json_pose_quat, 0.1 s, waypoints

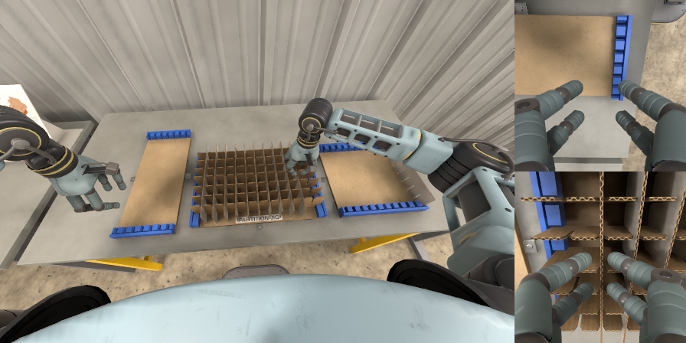R 452 -169 86, 0 0 -100, -2 100 0, 15, tips 18 -16 130, 19 15 131, -19 15 131, -19 -15 131. L 340 356 181, 0 0 -100, -100 -2 0, 34, tips 19 25 131, 19 -25 131, -19 -25 131, -19 25 131. Base. Head -4 57. Camera 123 -4 593, 54 -4 -84, -7 -100 0
{"right": {"position": [0.452, -0.169, 0.086], "rotation": [0.001, 0.008, -1.000, 0.001], "gripper": 0.015, "thumb": [0.018, -0.016, 0.130], "index": [0.019, 0.015, 0.131], "middle": [-0.019, 0.015, 0.131], "ring": [-0.019, -0.015, 0.131]}, "left": {"position": [0.340, 0.356, 0.181], "rotation": [0.000, -0.713, 0.701, 0.002], "gripper": 0.034, "thumb": [0.019, 0.025, 0.131], "index": [0.019, -0.025, 0.131], "middle": [-0.019, -0.025, 0.131], "ring": [-0.019, 0.025, 0.131]}, "base": [0.000, 0.000, 0.000], "head": [-0.070, 0.997]}

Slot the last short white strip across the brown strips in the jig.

{"right": {"position": [0.453, -0.216, 0.113], "rotation": [0.000, 0.004, -1.000, -0.001], "thumb": [0.018, -0.016, 0.131]}, "left": {"rotation": [0.001, -0.710, 0.704, 0.001], "thumb": [0.019, 0.026, 0.131], "middle": [-0.019, -0.026, 0.131]}, "head": [-0.085, 0.997]}
